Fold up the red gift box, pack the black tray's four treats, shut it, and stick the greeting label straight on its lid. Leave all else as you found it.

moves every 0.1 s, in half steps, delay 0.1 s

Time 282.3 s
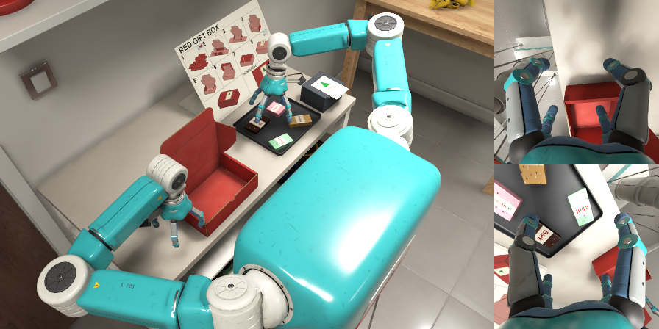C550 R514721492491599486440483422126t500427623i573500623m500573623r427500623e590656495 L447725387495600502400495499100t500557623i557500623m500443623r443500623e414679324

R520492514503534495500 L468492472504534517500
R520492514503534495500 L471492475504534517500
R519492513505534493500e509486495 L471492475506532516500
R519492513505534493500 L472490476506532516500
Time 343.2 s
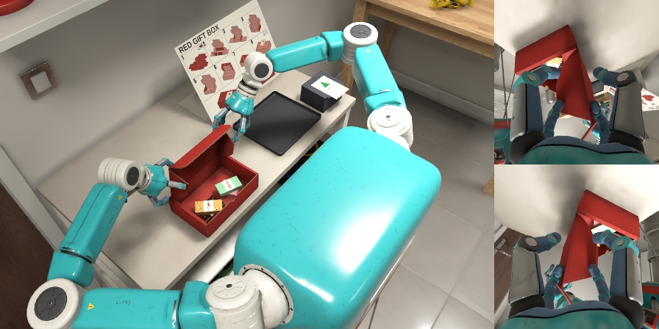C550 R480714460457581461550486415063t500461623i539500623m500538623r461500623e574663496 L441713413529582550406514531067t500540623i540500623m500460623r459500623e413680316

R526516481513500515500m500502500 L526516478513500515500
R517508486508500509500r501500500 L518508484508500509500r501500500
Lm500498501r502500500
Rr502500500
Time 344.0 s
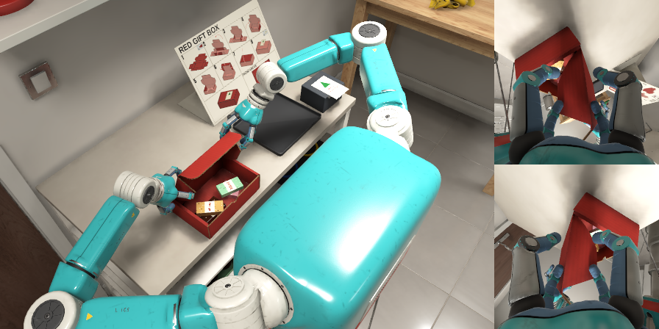C550 R485717456448579468551499414064t500461623i539500623m500539623r460500623e580663496 L445716409520580557405502532068t500540623i540500623m500459624r458500623e413682310

R518514484509500511500r503500500 L523518481508500512500r503500500
R521520482513498515500 L526524478513500515500e503512479
R521522482514500517500 L524526479514500517500
R521526482513500518500r501500500 L524528482514500517500r504500500
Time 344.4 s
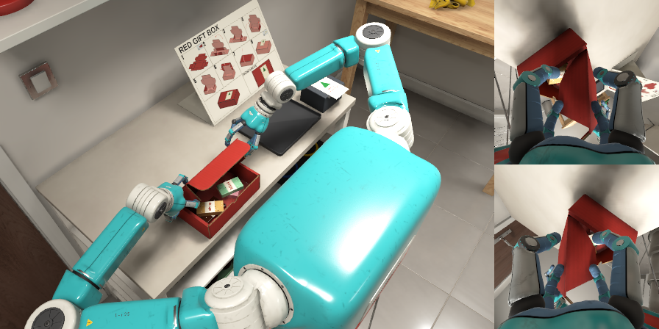C550 R488721454442577473552510415065t500461623i539500623m500539624r462500623e583664496 L449721406513577563406490531068t500540623i540500623m500459624r457500623e414683307

R520526483513500518500 L521528485514500517500r505500500
R517528486514500517500 L520530486513500518500m500500499
R514524488513500515500m500501500 L517526489510500515500r506500500
R508514494508500509500 L509516495506500508500
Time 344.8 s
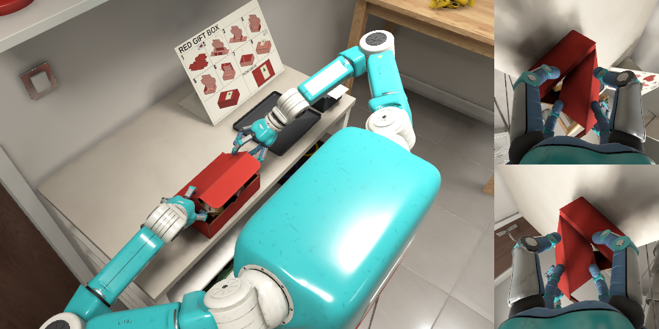C550 R492727450432571481549525417064t500461623i539500623m500539624r462500623e588670496 L453727403503571570408475530067t500540623i540500623m500459623r458500623e415691303

L503506497503500503500m500499500
Rr500500499
Rr499500500 L500500500
Lr506500499
Lm500499501
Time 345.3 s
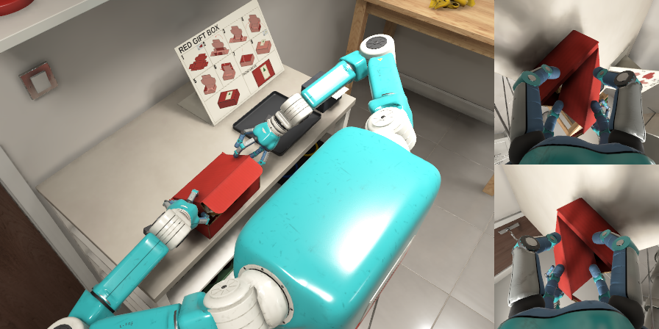C550 R492728450430569482549528417065t500461623i539500623m500539623r462500623e589673496 L454728403502569572408472529067t500540623i540500623m500460623r459500623e416694302

R503498500501500502500m500500499 L500502497
R510502502501500504500 L501504492503498503500
R519494513 L499504490
R529478528502502499500
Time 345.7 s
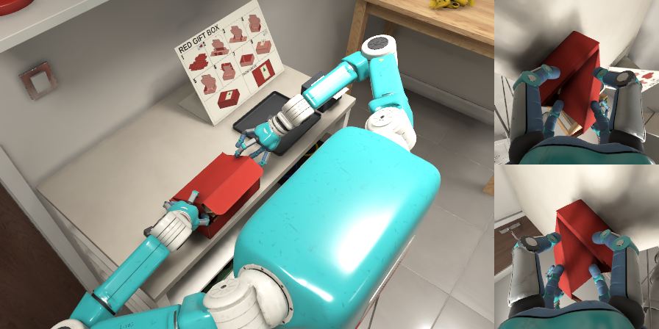C550 R494729451429568482548529417064t500461623i539500623m500539623r461500623e591673496 L454729402500568573409471528067t500540623i540500623m500460623r459500623e416695301

R532468528502508490500 L500500497
R525470511500514482500m500500501 Lm500499500
R516476494499518474500
R514478488501520470500 Lr506500499
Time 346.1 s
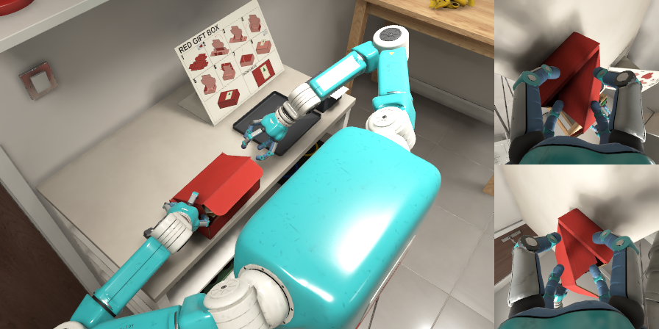C550 R500723455435575488545525414065t500461623i539500623m500539623r461500623e596665495 L454729401500568573409471528067t500540623i540500623m500459623r459500623e417695300

R512478487501520470500
R512478487501522473500
R512478487501522473500
R512478487501520473500 Lr507500500
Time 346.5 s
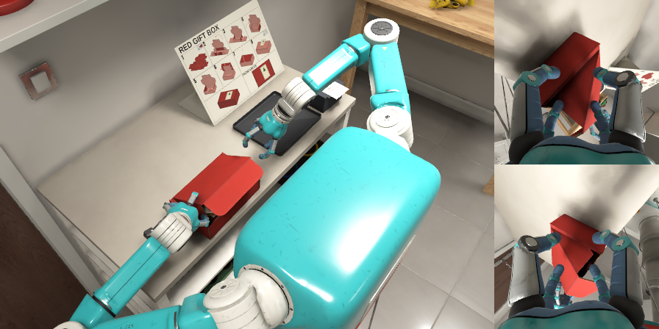C550 R503719453451587498534517408065t500461623i539500623m500539623r461500623e588661496 L454729401500568573409471528068t500540623i540500623m500459623r459500623e417695300

R512480487502520472500
R514480488501520470500e447470493 Lm500499500
R512478487500520472500
R510478487501522473500
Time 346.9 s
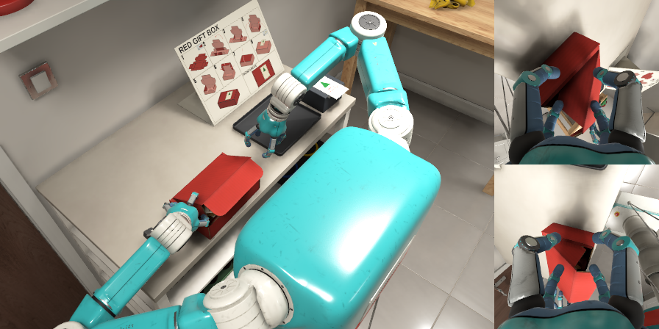C550 R506715451471596504523511403064t500461623i539500623m500539623r461500623e577655495 L453729401500568573409471528068t500540623i540500623m500459623r459500624e417695300

R499482474501518476500
R481486456502514480500 Lr506500499
R461492439501510486500
R448496426
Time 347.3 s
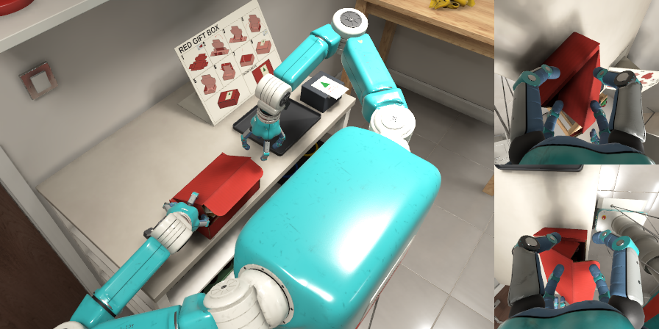C550 R505713445487599508513509401064t500461623i539500623m500539623r461500623e562651492 L454729401500568573409471528068t500540623i540500623m500459623r459500623e417695300

R445502426500500500500
R449508430501500504500 Lr506500499
R462516446502500506500
R480526467505500506500
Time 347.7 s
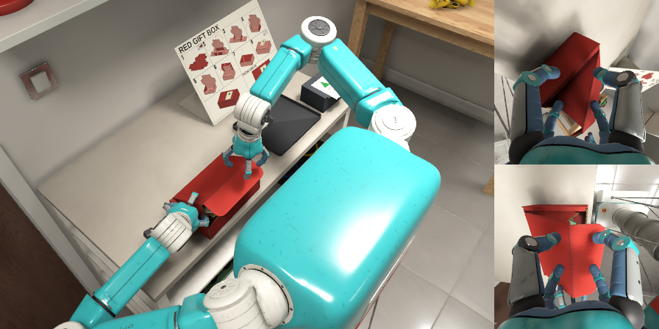C550 R493713430489599508511509401064t500461623i539500623m500539623r461500623e541651483 L453729401500568573409471528068t500540623i540500623m500459623r460500623e417695300

R493522485e480506488 L483490496497500500500
R500508494501498504500e496498495 L453474488496496498500
R502500499 L437470493489490493500r503500499
R502498499500500500500 L444482514480486488500m500501500r497500500e487454519
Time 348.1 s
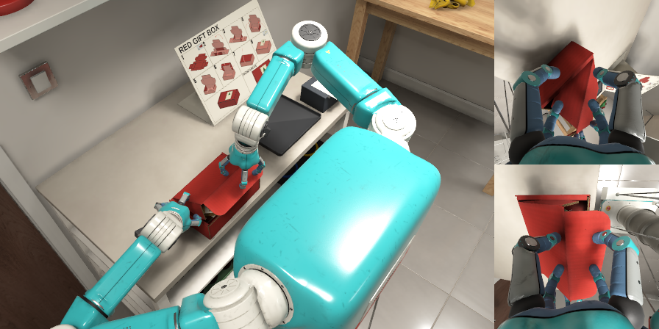C550 R490718425486598511511512401064t500461623i539500623m500539623r461500623e535652480 L447726400500570571408473527068t500540623i540500623m500459623r464500623e416690297

L452492530474482485500r495500501e488468547
L459496535473480484500e490480556
Rm500499499 L462496532475480482500e494488558
L462496532473480484500e495484559
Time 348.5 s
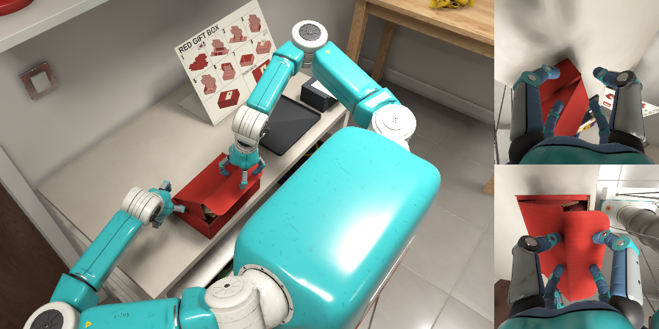C550 R490718425486598510511512401065t500461623i539500623m500539623r461500623e535652480 L436725406501583556402489517068t500540623i540500623m500459623r460500623e414683305

L460498534473478484500r499500500
L460498536474478485500
L463500539474480485500
Rm500501501 L468502546473480484500
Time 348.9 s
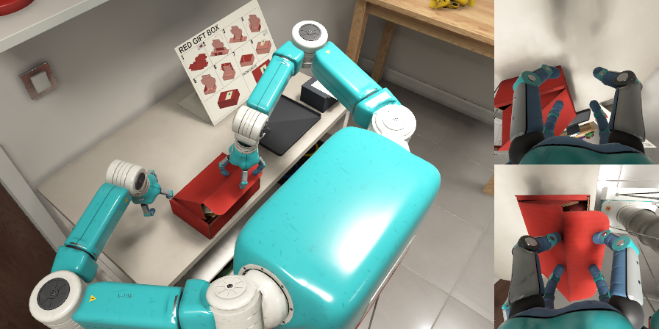C550 R490718425486598511511512401063t500461623i539500623m500538623r461500623e535652480 L427725413504592539400504502068t500540623i540500623m500459623r460500623e413680319

L486510561478484487500
L515522579488490492500
L535530588
L547532589500498500500
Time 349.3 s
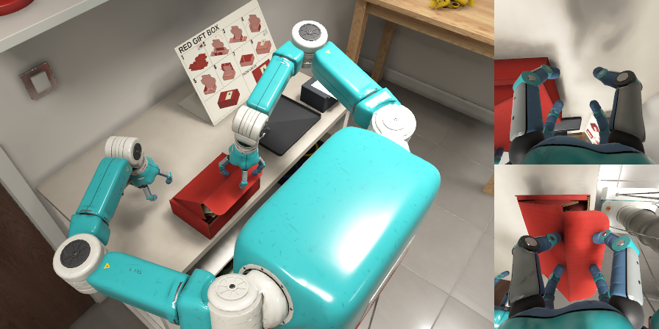C550 R490718425486598511511512401064t500461623i539500623m500539623r461500623e535652480 L427730428510596527401513491068t500540623i540500623m500459623r459500623e417680338

L554536583
L563538575
R502500499504500505500 L562536552
R502502499512500514500 L554526520
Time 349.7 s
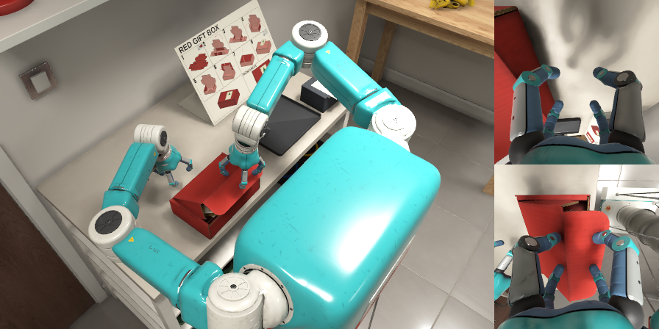C550 R490718425486598511511512401064t500461623i539500623m500539623r461500623e535652480 L440738445510596527401513491068t500540623i540500623m500459623r459500623e428684357

R503502497513500515500m500499500 L534514500
R502500496508500509500 L515502496
R502500499
hold
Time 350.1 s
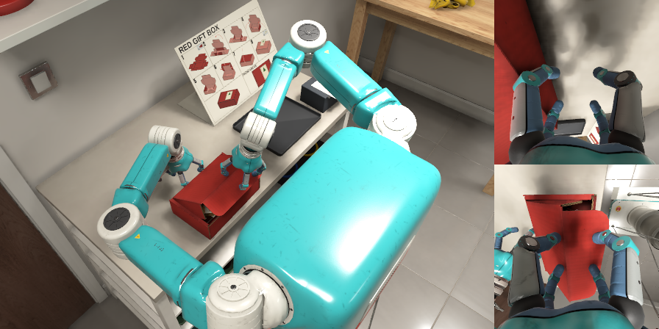C550 R490718425478596517509520402063t500461623i539500623m500538623r461500623e534651479 L446741446510596527401513490068t500540623i540500623m500459623r459500623e431686360

L500498497
Rm500500499
R500500500503500503500
R500502500508500509500
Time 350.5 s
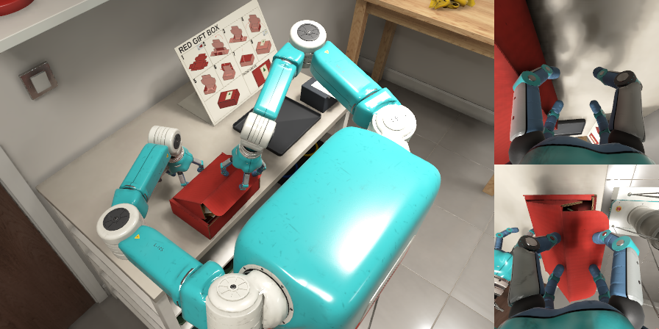C550 R490719425478596517509520402064t500461623i539500623m500538623r461500623e534651479 L446742446510596527401513490068t500540623i540500623m500459623r459500623e431687360

R500502497512500514500
R502504496513500515500m500500501
R499506498513500518500
R494508502513500518500m500501501
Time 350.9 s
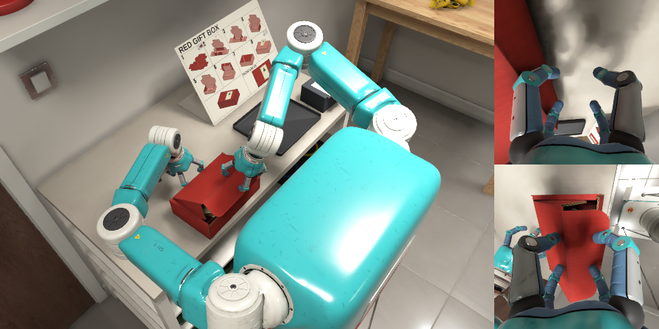C550 R490719425470592524507527404063t500461623i539500623m500538622r461500623e532651477 L446742446510596527401513490068t500540623i540500623m500459623r459500623e431687360

R491512505512500514500
R489514509506500508500
R489514509 Li501500500
R489516509
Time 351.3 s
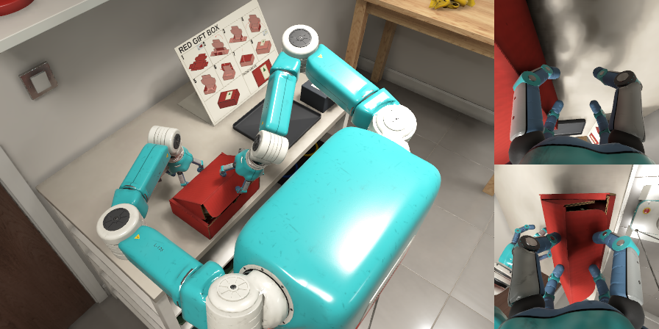C550 R488722426460587530505535406064t500461623i539500623m500539623r461500623e530653475 L446741446510596527401513490068t500540623i540500623m500459623r459500623e431687360

R491512508499500498500
R495506504
hold
hold
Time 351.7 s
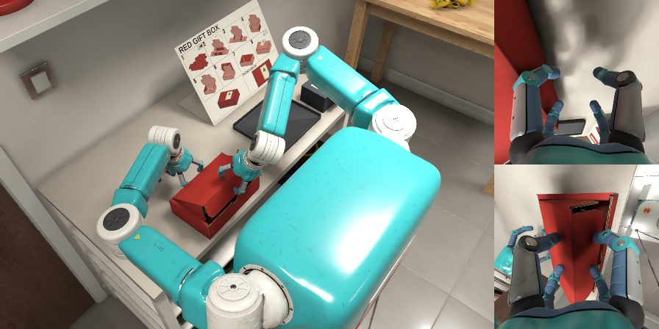C550 R487724427461587529505534406064t500461623i539500623m500539623r461500623e530654476 L445741446510596527401513491068t500540623i540500623m500459623r459500623e431686360

Ri499500500 Li502500500
R495498504
R488498508499500496500
R488500508499500498500
R495504504504500505500
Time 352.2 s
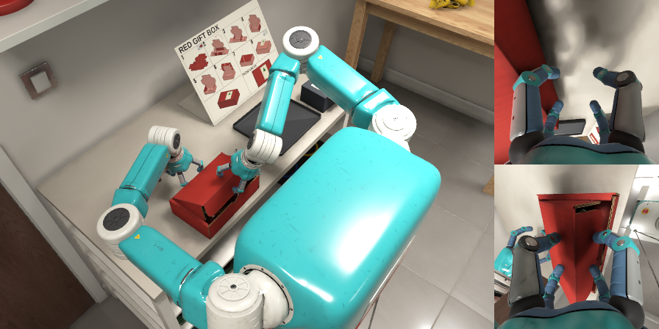C550 R485725428462588529506533406065t500461623i539500623m500540623r461500623e530654477 L445741446510596527401513491068t500540623i540500623m500459623r459500623e431687360

R503510497509500511500m500499500
R506516495512502514500i498500500m500498500
R508518494512502514500
R509516492508500509500
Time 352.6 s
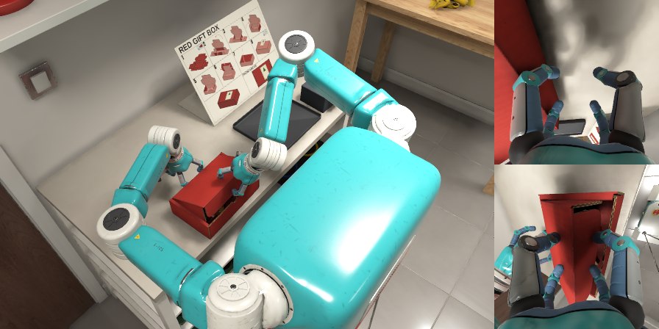C550 R486727428456583534503539408066t500461623i539500623m500540623r461500623e528656475 L445741446510596527401513491068t500540623i541500623m500459623r459500623e431686360

R508512494i499500500
Rm500497500
Rt500501500r502500500
hold
Rt500502500m500496500r503500500
R503500497495500494500i498500500
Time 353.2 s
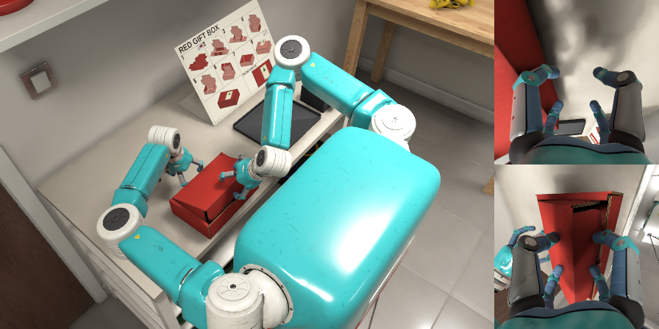C550 R487729427453581536502541409067t500460623i539500623m500540623r460500623e526659473 L445742446510596527401513491068t500540623i541500623m500459623r459500623e431686360

R505504496487500485500
R506506498482500476500m500495499r504500499
R503506497480500473500t500502499 Li502500501
R505506496480500473500i499500500m500498499
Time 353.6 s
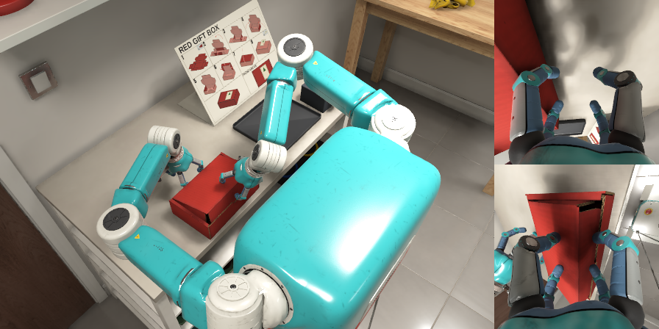C550 R488730427462588529506533406064t500461623i538500623m500538623r460500623e528659476 L445741446510596527401513491068t500540623i541500623m500459623r459500623e431686360

R505506496481500477500i501500500m500502500r504500500
R505506496483500480500t500499500 Li499500500
R503506497485500479500r504500500
R503508497485500479500r505500500
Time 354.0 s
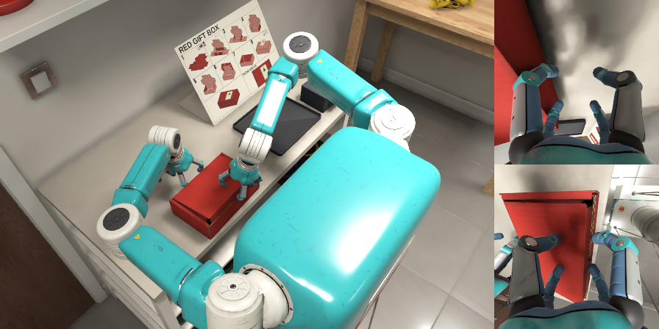C550 R488732426478596516510518402061t500463623i538500623m500537623r460500623e532660479 L446742446510596527401513491068t500540623i543500624m500459623r459500623e431687360

R503512497485500479500 Li499500499
R503512500487500482500
R503510500490498488500
R503508500494500492500
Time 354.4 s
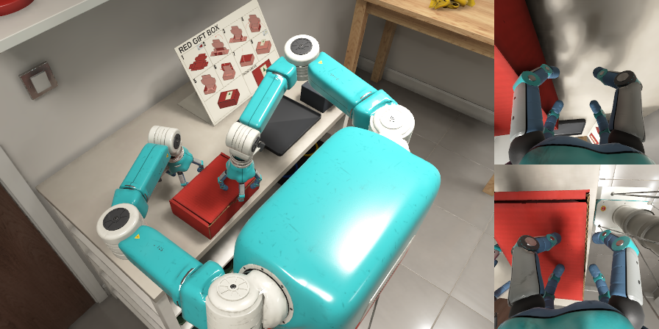C550 R489735425493600505512505401063t500462623i539500623m500538623r462500623e533663480 L446742446510596527401513490068t500540623i541500623m500459623r459500623e431687360

hold
R502500499502500499500r502500500
Rr501500500
hold
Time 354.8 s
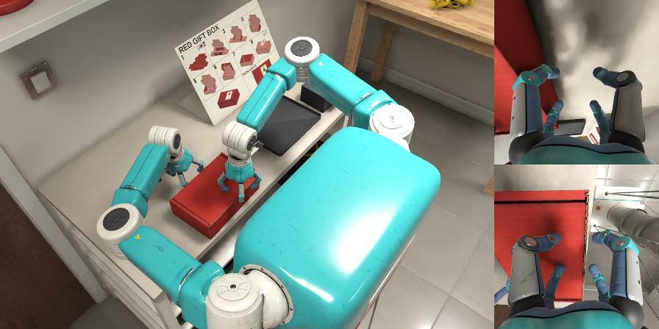C550 R489736425497600502512502401063t500462623i539500623m500538623r463500623e533664480 L446742446510596527401513490068t500540623i541500623m500459623r459500623e431687360

R505490503503500503500r501500500 L497492500
R515472511506500508500r499500500 L489486496
R520456517509500511500 L483480496500498500500
R521452519509500511500r498500500e527456511 L483480496
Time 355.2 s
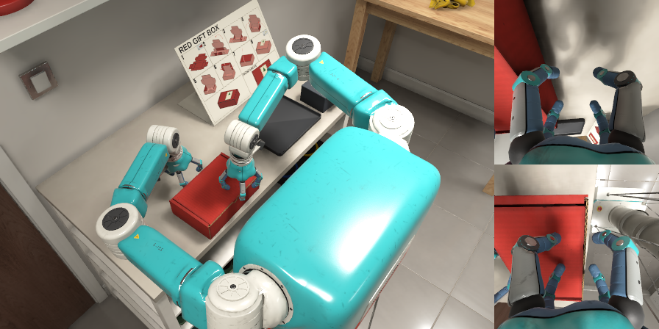C550 R490734427494600504512504401063t500462623i539500623m500538623r464500623e535662481 L444740446510596527401513490068t500540623i541500623m500459623r459500623e430686360

R514464514506500508500e522468510 L488484495
R508482506
Rr499500500
L500500500
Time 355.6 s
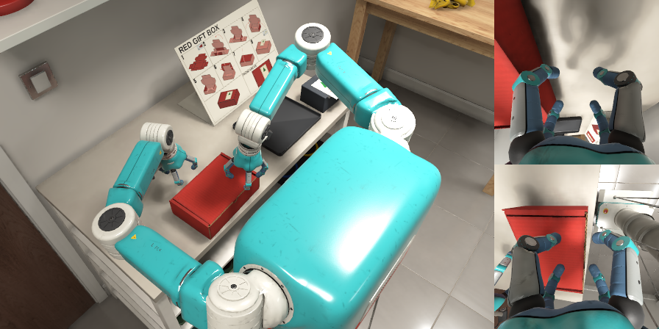C550 R493726430488599508512510401063t500462623i539500623m500538623r462500623e539656483 L441737445510596527401513490068t500540623i541500623m500459623r459500623e429684359

hold
hold
Rt500498501i503500501m500502501r497500501
Rt500490503i514500501m500511503r485500502
Rt500479503i535500498m500522503r467500499
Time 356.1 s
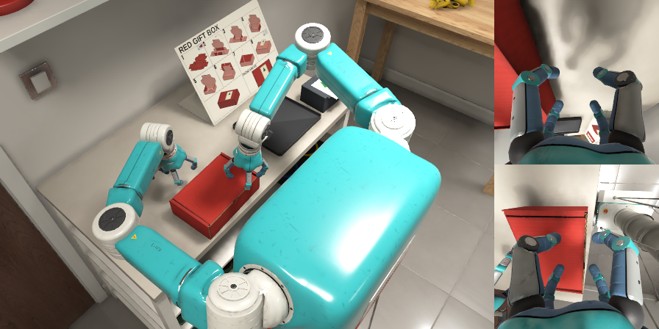C550 R493727430489599508512510401064t500461623i539500623m500538623r461500623e539656483 L441738445510596527401513490068t500540623i541500623m500459623r459500623e429684359

Rt500474501i548500489m500529500r455500491
Rt500477498m500524497r458500485
Rt500485497i523500489r476500489
Ri513500491r488500491
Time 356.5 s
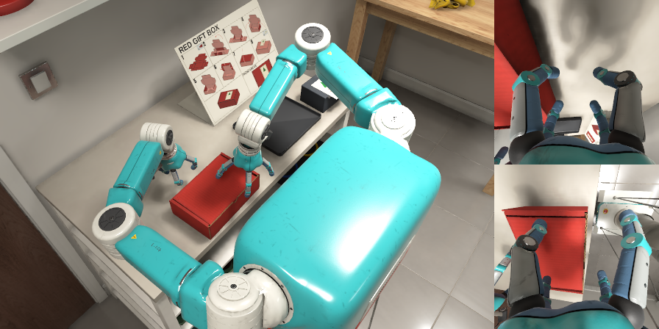C550 R493727430489599508512510401118t500434625i583500618m500566625r418500618e539656483 L441738445510596527401513490068t500540623i541500623m500459623r459500623e429684359

Rm500503499r494500495
hold
R507494520504498502500t500509500m500491500 L494484484t500495500i495500500m500505500r505500500
R518490561508492504500t500512500i501500499m500488500 L479464460
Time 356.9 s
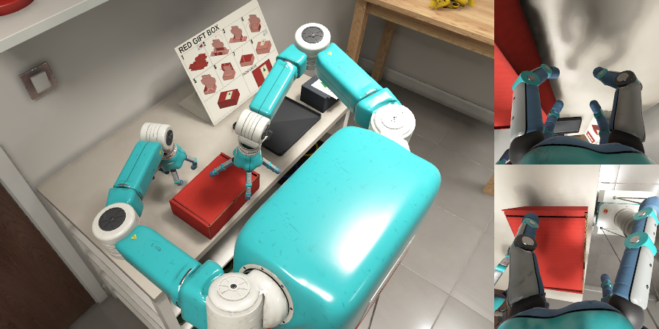C550 R493727430489599508512510401126t500427623i595500609m500572623r404500609e539656483 L441738445510596527401513490068t500540623i541500623m500459623r459500623e429684359

R527486587511490504500t500511500m500489500 L474452441497502503500t500495500m500505500r505500500
R530484595512490505500t500508499m500489499 L480454430491502505500t500496500i495500500m500505500r505500500
R532484596514488504500t500507500m500489500 L491464424485500507500t500496499i495500499m500506499r506500499
R532486596514488504500t500506500m500488500 L500478419478500511500t500487497i483500496m500518495r518500495
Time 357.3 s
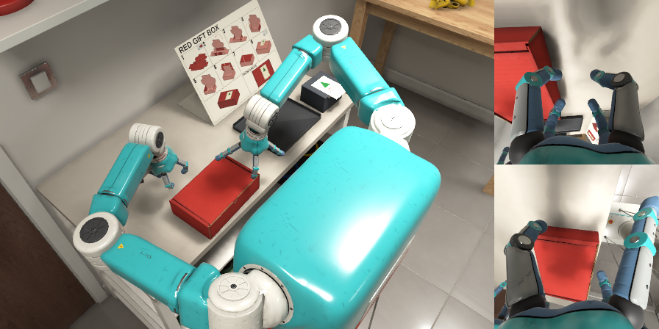C550 R497725444486598514517516403108t500439624i595500609m500560623r404500609e554654490 L437731436509596526401512490058t500535623i537500623m500464623r464500623e422679349

R530486595514490504500t500506500m500488500 L507486415475500514500t500497499i496500499m500505499r505500499
R530486595512490505500t500506500m500488500 L511488414472500513500t500503501i502500501m500497501r497500501
R534486592512488505500t500507500m500488500e589488503 L507490434478500511500
R541488591515488506500t500508500m500488500e590488497 L504492471
